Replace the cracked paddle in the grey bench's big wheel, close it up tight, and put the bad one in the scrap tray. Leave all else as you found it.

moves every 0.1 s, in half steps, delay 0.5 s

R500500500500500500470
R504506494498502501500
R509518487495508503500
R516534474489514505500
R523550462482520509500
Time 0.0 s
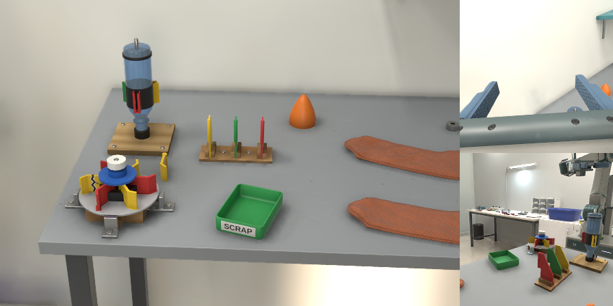C529 R431572551553514584582515445110e324535536

R528562453478524511500
R531568449478528513500
R532568446478528515500
R531570445479528517500
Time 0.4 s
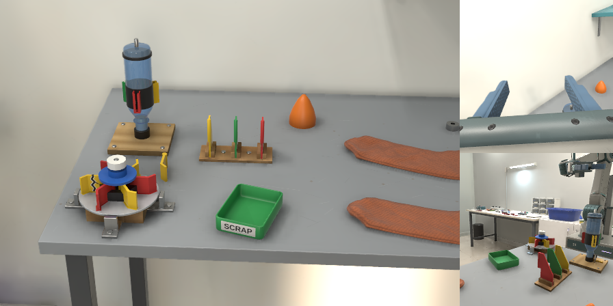C529 R432574549556517581580515442080e324534536

R531570445480528519500
R529570446480528519500
R530570443480528519500
R528570444483528520500
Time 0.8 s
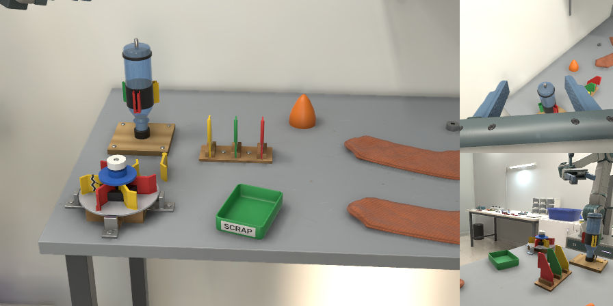C529 R438588539567533566567511427080e326534537

R528570444485528523500
R526570445485528523500
R526570445487528524500
R526570445489526523500
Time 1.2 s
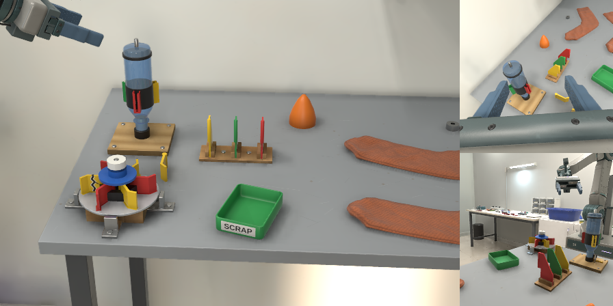C529 R445603528573551546550507414080e331533537

R524568446490526525500
R522564449492526524500
R517552458494520519500
R512538470495514513500
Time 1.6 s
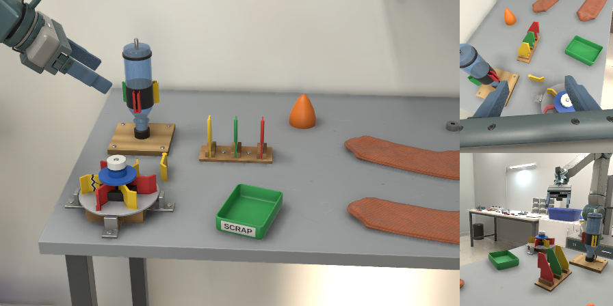C529 R450618516570567525530503405080e341532535

R507520483497508508500
hold
hold
hold
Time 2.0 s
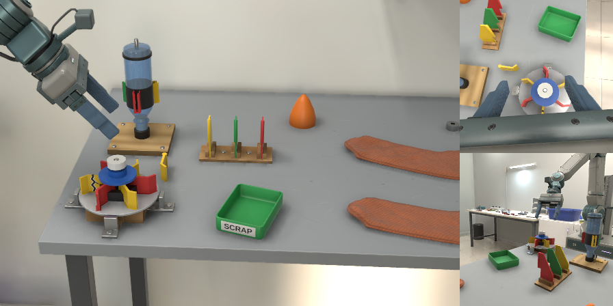C529 R455630506561578510514501401080e355532530

R498502501501500506468
R498506501500500513500
R498510501500500522500
R496512502499500530500
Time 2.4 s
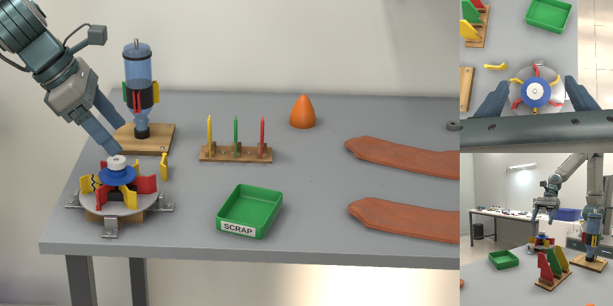C529 R457636501557582504507500400080e361533528

R496512502496502533500
R496512502497502535500
R494512501498500537500
R494512501498500537500
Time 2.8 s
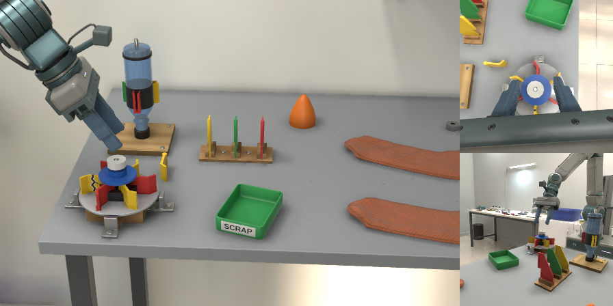C529 R457636502553585504507500400048e362533527

R496510500497500535500
R496508500497500530500
R496506502498500523500
R496504502499500516500
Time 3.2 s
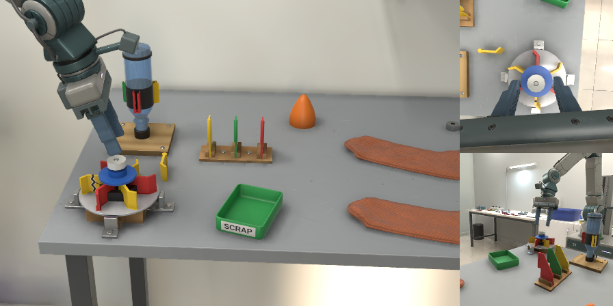C529 R456639502529596503507501400048e369534527

R498502501
R500502500499500503500
hold
R500500500
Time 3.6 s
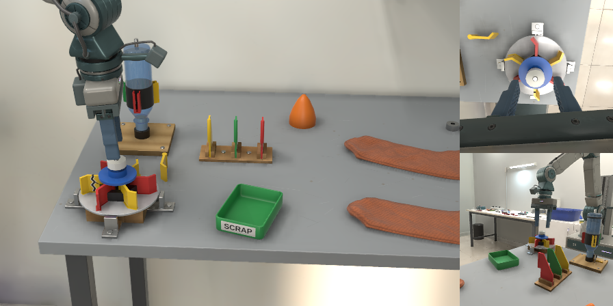C529 R455641502507600501507500400048e379537526

R500502500
R500512500
R501526502
R501534502
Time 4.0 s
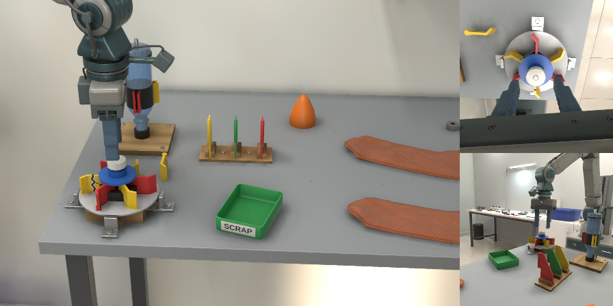C529 R454642503500600500507500400048e382538526

R501532502
R501518502
R500506500
hold
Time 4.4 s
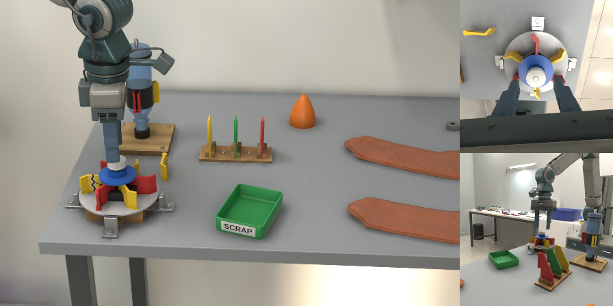C529 R455643503500600500507500400048e383539526

hold
R500500500500500500460
R500500500500500500460
R500500500500500500470
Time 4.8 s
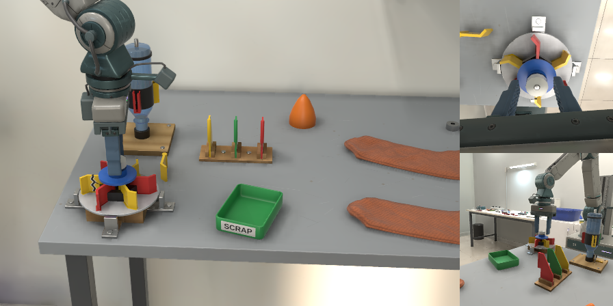C529 R455648503500600500507500400048e386540526

hold
R500500500500492500500
R500500500500454500500
R500500500500412500500
R501500502500392500500
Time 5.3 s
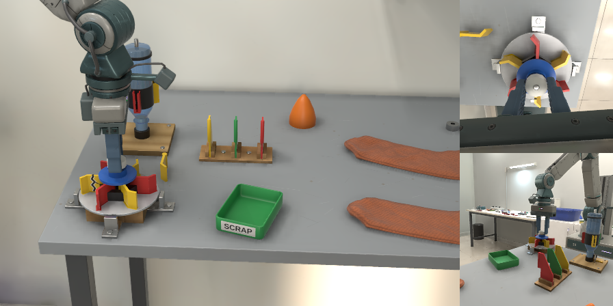C529 R455649503500600500507500400029e386540526

R501500502502388499500
R501500502502386499500
R499500503500386500500e493500477
R499500503500386500500
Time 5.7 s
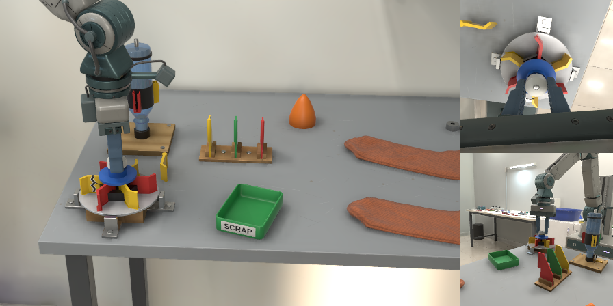C529 R455649503500600500520500402029e386540525

R498500501503386501500
R498500501501388502500
R498500501501388502500
R498500501501386502500
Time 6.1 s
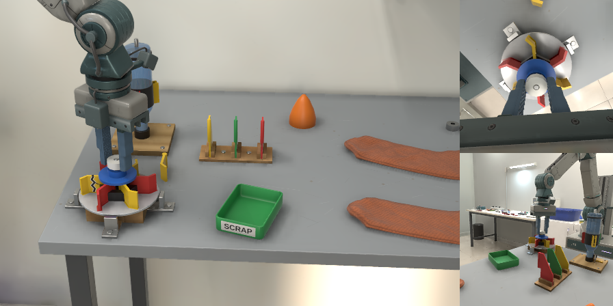C529 R455649503500600500590500457029e385540522

R498500501501386502500
R498500501501386502500
R498500501500388500500
R497500499500388500500
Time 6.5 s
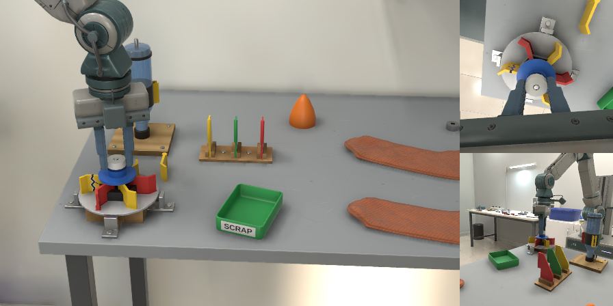C529 R455648503500600500593500537029e384540518

R497500499498386501500e494504474
R497500499498386501500
R497500499499388503500
R499500498498388501500
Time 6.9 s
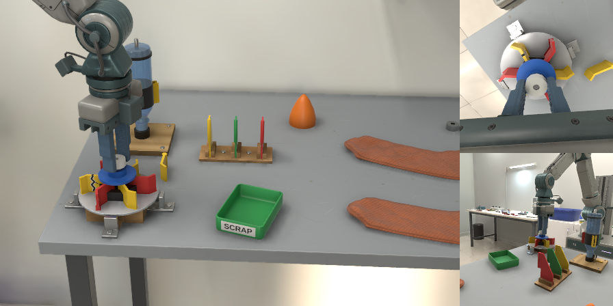C529 R455648503501600500534500594029e383540515

R499500498498386501500
R498500496498386501500
R499500498498386501500
R499500498500388500500e492510466
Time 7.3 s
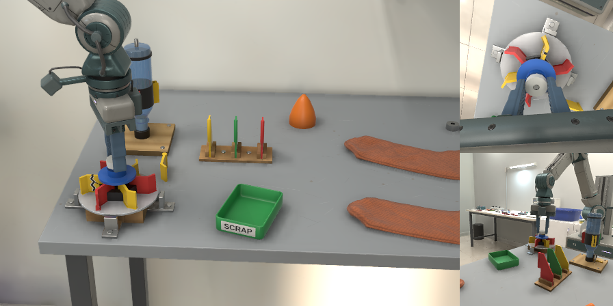C529 R455648503501600501453500588029e381541510

R499498498499388498500
R499498498499386498500
R501498497497394499512
R501500497498434501500
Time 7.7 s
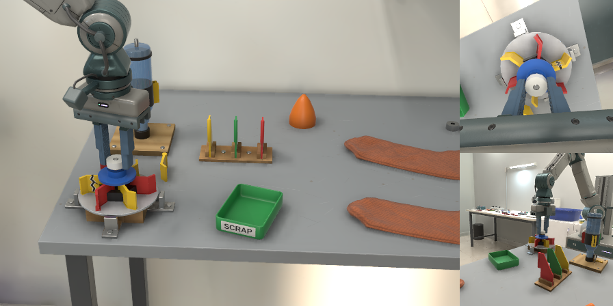C529 R455648503500600501403500525029e381542505

R502500499500476500500
R501500502
hold
R500500500500500500500
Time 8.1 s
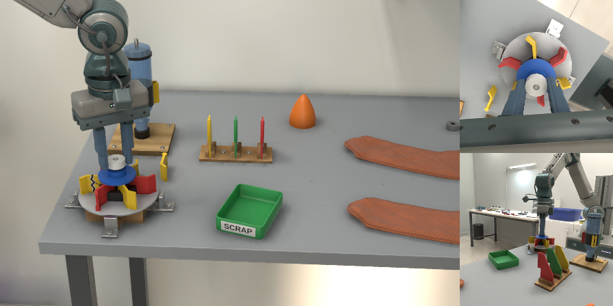C529 R455648503500600501416500445029e379544498

hold
hold
R500500500500546500500
R498500501500592500500
R499498503500612500500e504488531
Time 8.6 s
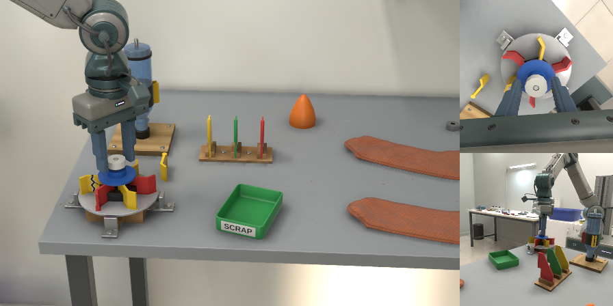C529 R455648503500600500429500430041e379545495

R500500500500614500500
R502500499500614500500
R501500502500612500500
R498500501500612500500
R497500499500614500500
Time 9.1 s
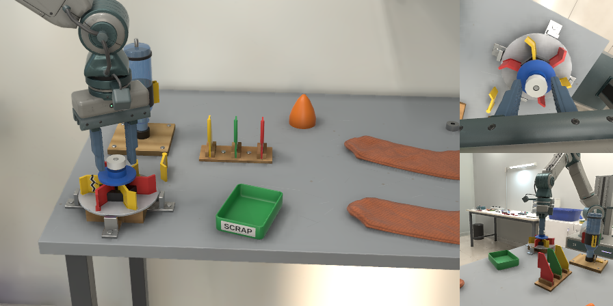C529 R455648503500600500406500466041e379544499

R500500500500614500500
R500500500500612500500
R500500500500612500500
R500500500500614500500
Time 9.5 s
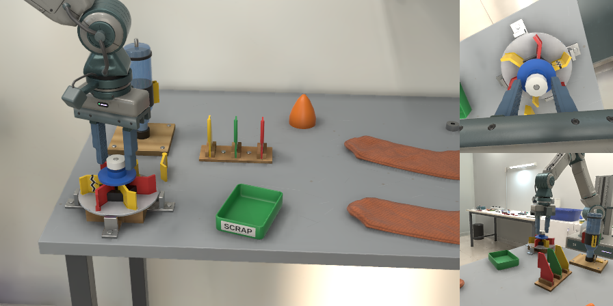C529 R455648503500600500407500537041e381542505

R500500500500614500500
R500500500500612500500
R500500500500612500500e502498513
R500500500500614500500
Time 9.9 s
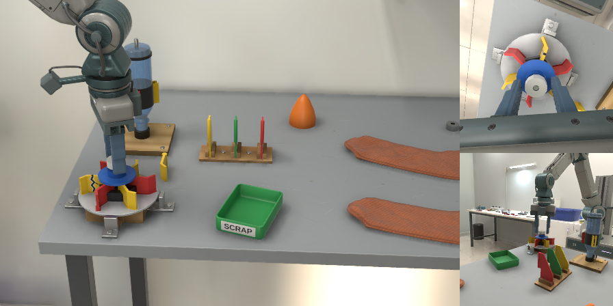C529 R455648503500600500475500597041e382541511

R500500500500614500500
R501500502500612500500
R501500502500612500500
R499500498500614500500
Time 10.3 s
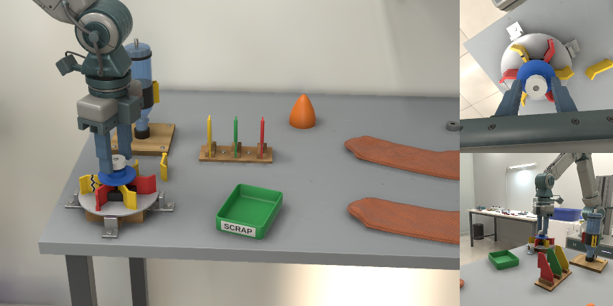C529 R455648503500600500555500584041e383540515

R500500500500614500500
R500500500500612500500
R500500500500612500500
R498500501500614500500
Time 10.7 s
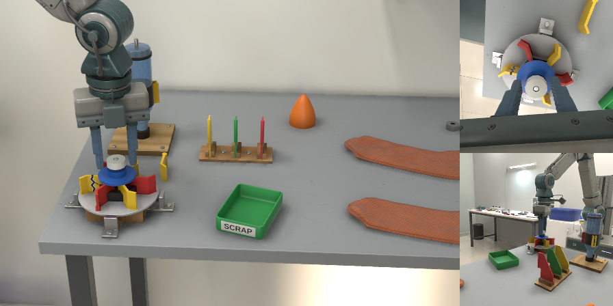C529 R455648503500600500599500515041e384540519

R498500501500614500500e501500511
R500500500500606500500
R499498498500566500500
R501498502500524500500
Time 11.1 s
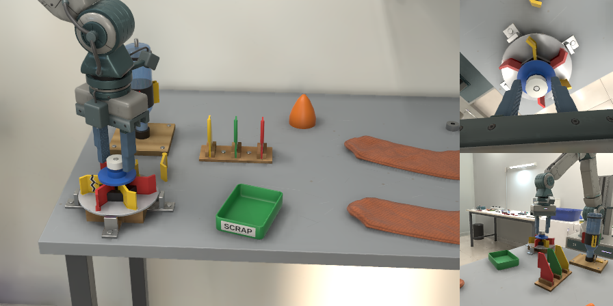C529 R455648503500600500578500437041e385540522

R500500500
R500500500498500501460
R500500500
hold
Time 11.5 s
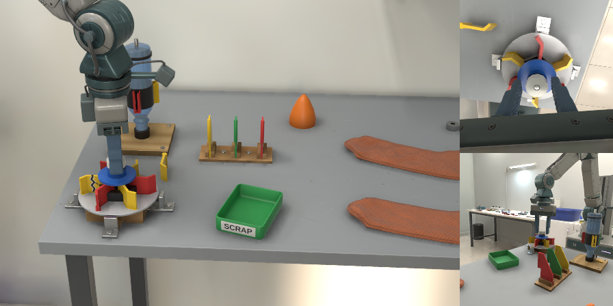C529 R455648503500600501518501402041e386540525

hold
hold
hold
R500500500500454500500
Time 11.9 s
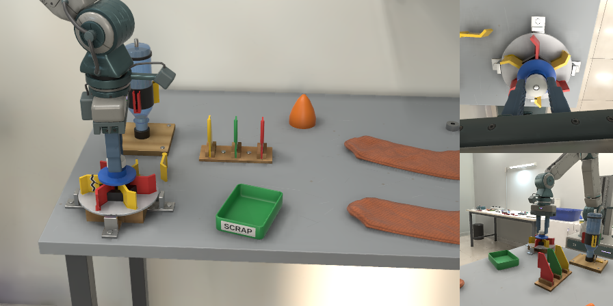C529 R455648503500600500507500400029e386540526

R500500500500408500500
R500500500500388500500
R500500500500386500500
R500500500500386500500
R500500500500386500500
R498500501500386500500
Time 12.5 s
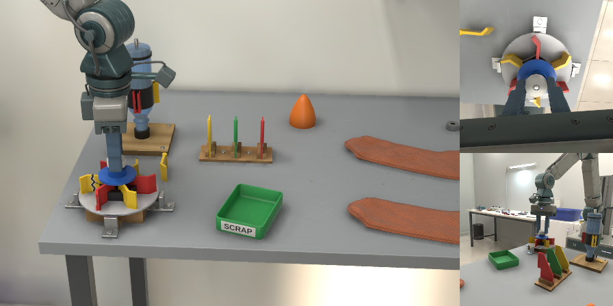C529 R455648503500600500519500402029e386540525

R498500501500388500500e494500479
R498500501500388500500
R498500501500386500500
R498500501500386500500
